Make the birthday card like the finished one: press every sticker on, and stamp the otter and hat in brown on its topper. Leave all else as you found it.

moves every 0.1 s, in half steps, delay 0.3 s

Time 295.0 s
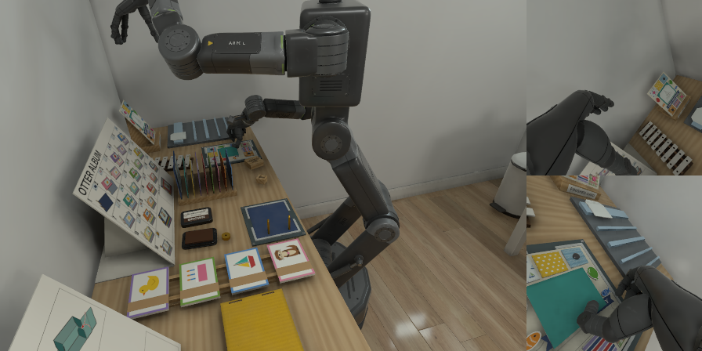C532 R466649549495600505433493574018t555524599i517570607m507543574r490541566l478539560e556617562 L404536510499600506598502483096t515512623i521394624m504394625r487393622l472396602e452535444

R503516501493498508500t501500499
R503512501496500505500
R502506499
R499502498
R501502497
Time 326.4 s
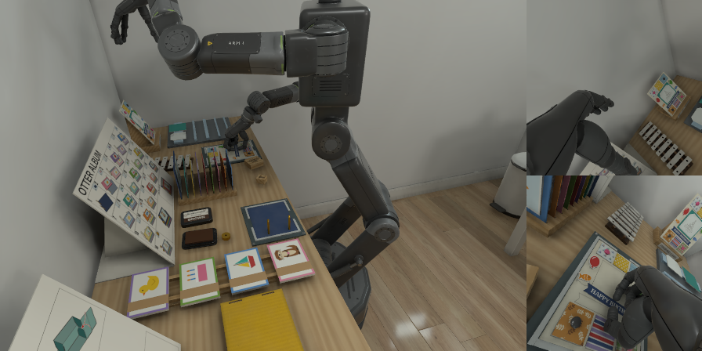C532 R466652538499600500401499484003t518534606i519560608m507545563r490541556l478541552e550604594 L404536510499600506598502483096t515512623i521394624m504394625r487393622l472396602e452535444

R506496499e497494506
hold
hold
hold
hold
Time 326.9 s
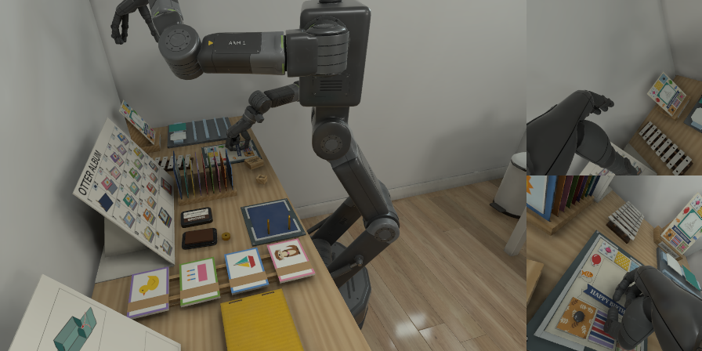C532 R468652538500600500401500484003t518534606i519559608m507545563r489543556l478542551e550603596 L404536510499600505598502482096t515512623i521394624m504394625r487393622l472396602e452535444

R501494497
R501492497502498499500
R508492494504490495500
R514496493507484492500
R512500494508488494500
R507502496
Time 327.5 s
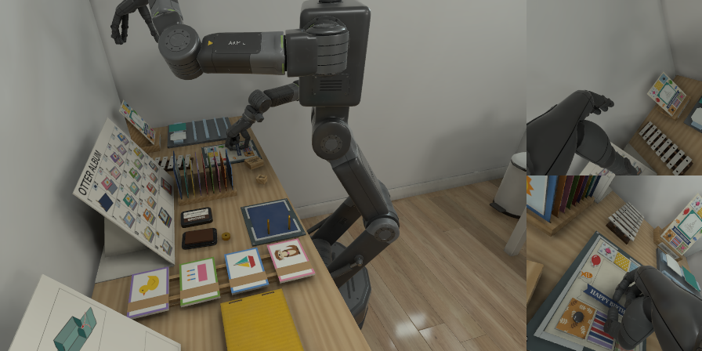C532 R468651538501600501402501481003t518534606i519559608m507545563r489543556l478542551e549603596 L404536510499600505598502483096t515512623i521394624m504394625r487393622l472396602e452535444

R501502497
hold
hold
hold
Rt500502499i500496498
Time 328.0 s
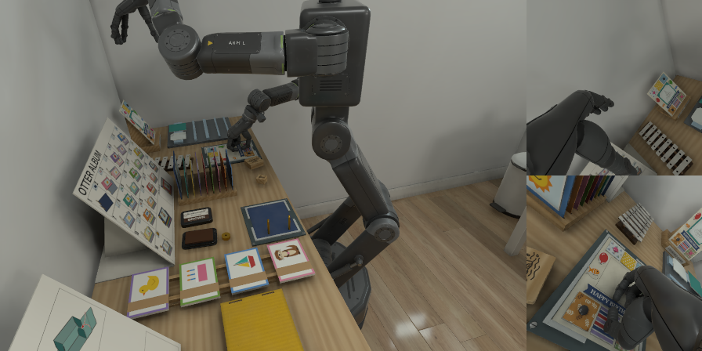C532 R469652537504600505403505476003t518534606i519559608m507545563r489543556l478542551e548602596 L404536510499600505598502483096t515512623i521394624m504394625r487393622l472396602e452535444

Rt501500500i500499500
Rt500499500i500501500
Rt500498500i500502500
Rt500497500i500503500
Rt500498500i500504500m500499505r500499502l500499501
Rm500500506r500498506l501498505
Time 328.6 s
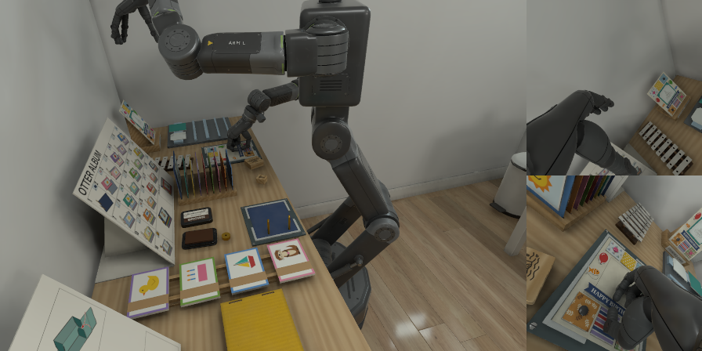C532 R469652537504600505403505476004t518533606i519560608m507545563r489543556l478542551e548602596 L404536510499600505598502483096t515512623i521394624m504394625r487393622l472396602e452535444

Ri499501500m500500506r500498504l500499504
R502492499i499500500m500500506r501497504l500499503
R502484499m500499505r501498503l500500502
R512482501499500494500r500499503
R527488504497500486500r500500502l501500502
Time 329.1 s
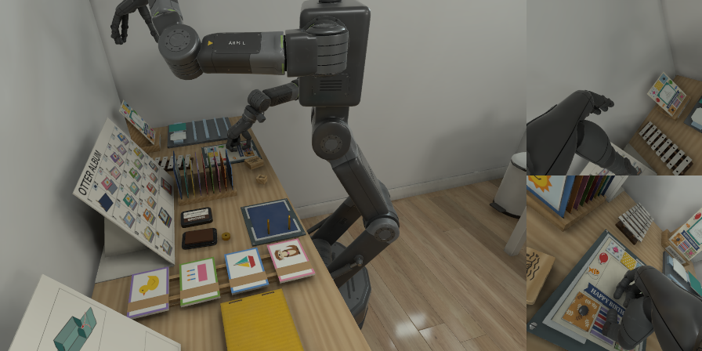C532 R469652537504600505403505476008t518531606i518564608m507544569r490541560l478540555e548602597 L404536510499600505598502483096t515512623i521394624m504394625r487393622l472396602e452535444

R531498507498500483500r500500502
R520508503499500489500m500500501l500500502
R508514498r500500502l500500502
R503514496r500501501
R501510497r500501501l501499501
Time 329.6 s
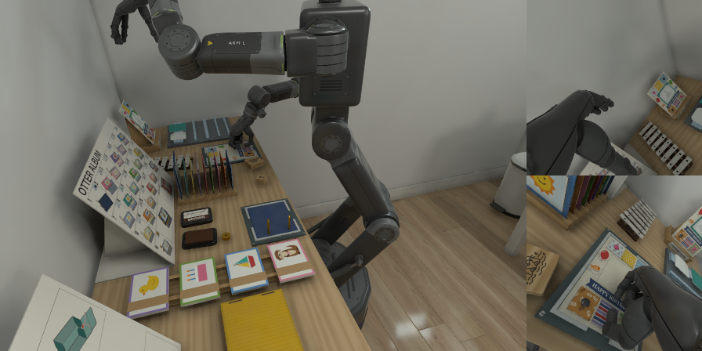C532 R474650539512599503404512476008t518531606i518564608m507543574r490539564l479540557e547601599 L404536510499600505598502483096t515512623i521394624m504394625r487393622l472396602e452535444

hold
hold
Ri499503502
hold
R504504498i499503503
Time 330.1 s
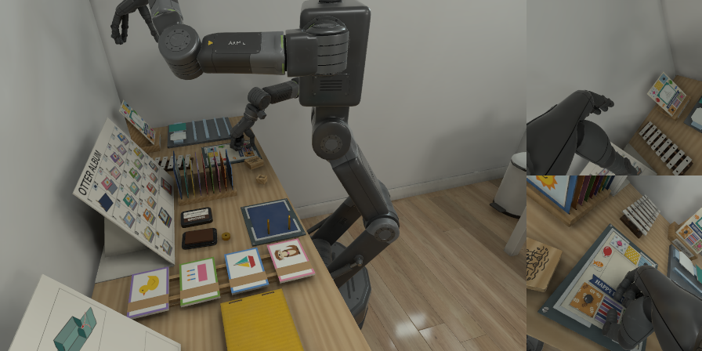C532 R474652539512599503404512476007t518531606i518562606m507543574r490540566l479539560e548601598 L404536510499600505598502483096t515512623i521394624m504394625r487393622l472396602e452535444

R502492495i499504503
R499476489499498498500
R485460472499486503500i499503502
R474454455498472510500i500499499
R465468442496462513500
R462488436492458515500
R468508447493466513500
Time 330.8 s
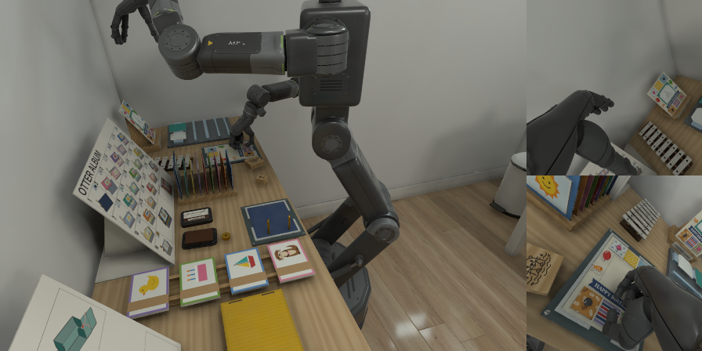C532 R472646535511599503405511470009t518531606i517566609m507543574r490540566l479539560e543601598 L404536510499600505598502483096t515512623i521394624m504394625r487393622l472396602e452535444

R479518464496476509500i500499500
R490514480498488505500
hold
hold
hold
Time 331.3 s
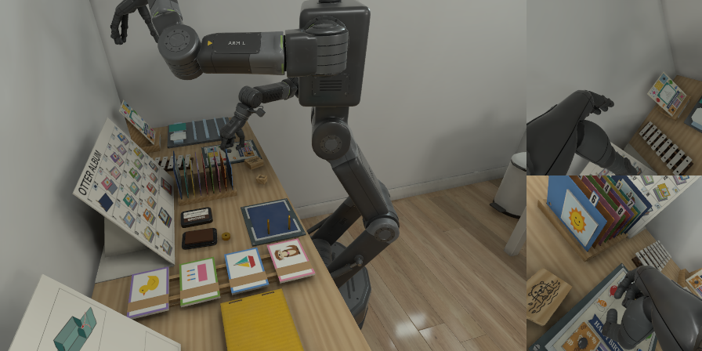C532 R464646523500600501417501445008t518531606i518564608m507543574r490540566l479539560e536602595 L404536510499600505598502483096t515512623i521394624m504394625r487393622l472396602e452535444

hold
R506514495i500499499
R509528491t500503499i501496498m500500499r500500499l500500499
R510530493t499500500i500499500m499500500r499500500l500501500
R504518495t500502499i500498499m500500499r500500499l500500499
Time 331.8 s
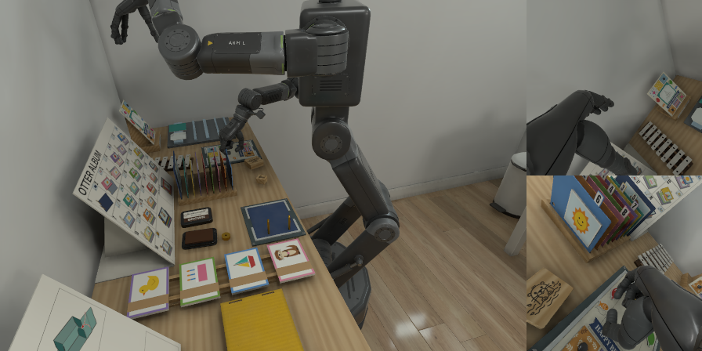C532 R464647523500600500417500444008t518531606i518564608m507543574r490540566l479539560e536603595 L404536510499600505598502483096t515512623i521394624m504394625r487393622l472396602e452535444

R502508499t500501501i500500501m500500501r500500501l500500501
R501504497t500501500i500499500m500501500r500500501l500499500
Rt500503499i500496499m500500498r500501498l500500499
R502500499t501505498i501494498m500500497r500500497l501500497
Rt500499501i500501501m500500501r500500501l500500501
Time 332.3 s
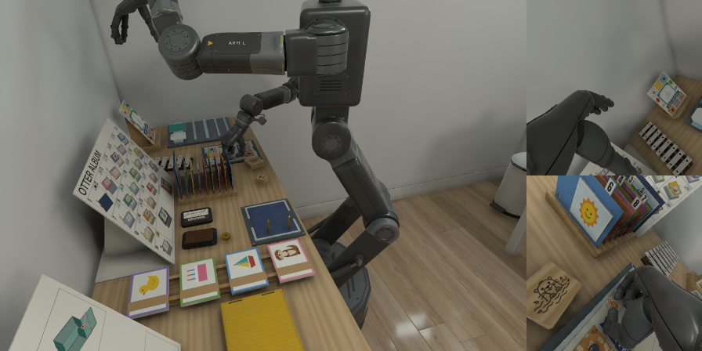C532 R465652522500600500417500444005t518533606i518561607m506543574r490540566l479539560e538604593 L404536510499600505598502483096t515512623i521394624m504394625r487393622l472396602e452535444

Rr500500502
Ri499503502l500500502
R502500499498500501500i499503502
R502500499497500504500
R502502499497500504500
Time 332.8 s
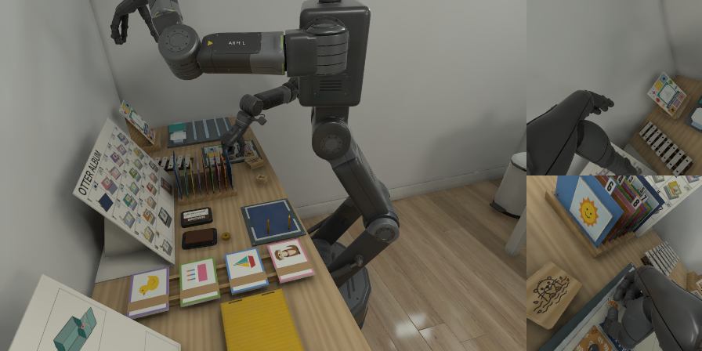C532 R465652522500600500417500444004t518533606i518560607m506544574r490540566l479539560e538604593 L404536510499600505598502483096t515512623i521394624m504394625r487393622l472396602e452535444

hold
hold
Rt500502501i500498501
Rt500504500i501496500
Ri501495500
Rt500503500i501495500
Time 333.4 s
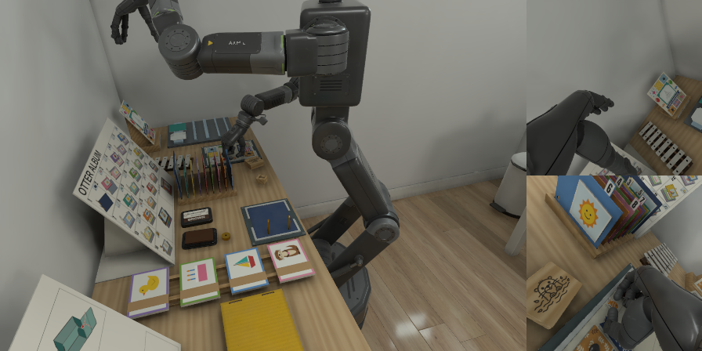C532 R465652522498600498417497444004t518533606i518561608m506544574r490540566l479539560e539604594 L404536510499600505598502483096t515512623i521394624m504394625r487393622l472396602e452535444

Rt500499499i500499499
Rt500502498i500497498m500500498r500500498l500501498
Rt500503498m500500497r500500497l501500497
R505500502i500496499m500500497l501500497
R508500503m500500497r500500497l501500497
Rm500500497r500500497
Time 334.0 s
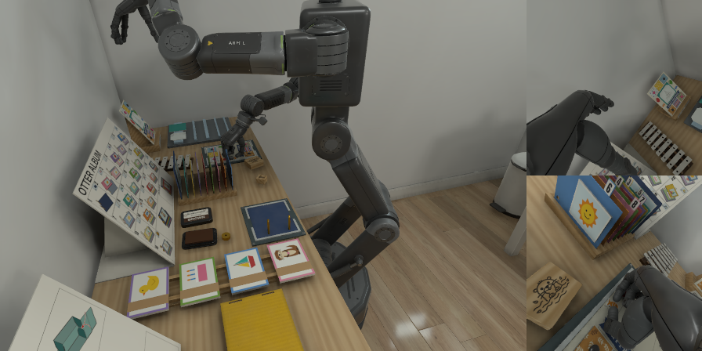C532 R465652522498600498417497444001t518535606i518558607m506544572r490540564l479539558e539604594 L404536510499600506598502483096t515512623i521394624m504394625r487393622l472396602e452535444

Rt501504498i501496498m500500497r500500497l500500498
Rm500500497r500500497l500500498
hold
Rt500504498m500500497r500501498l500501498
R504500498503506501500
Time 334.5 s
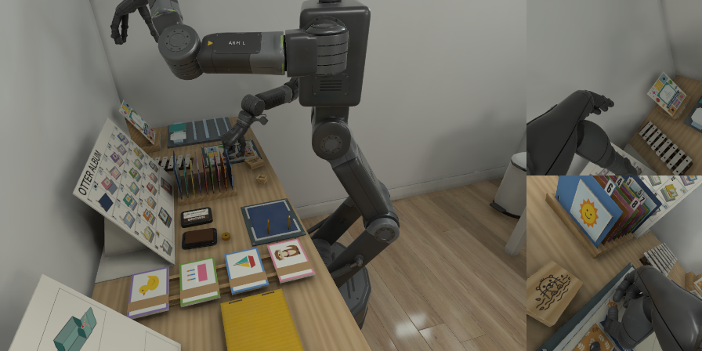C532 R465652522498600498417497444001t518535606i519558608m506544567r490540560l479539554e539603594 L404536510499600505598502483096t515512623i521394624m504394625r487393622l472396602e452535444

R504500498506518499500
R505498497511530499500m500501498r499501498l500501499
R505498497514534497500
R504496498514536497500
R504496498512536498500
R504496498511528499500
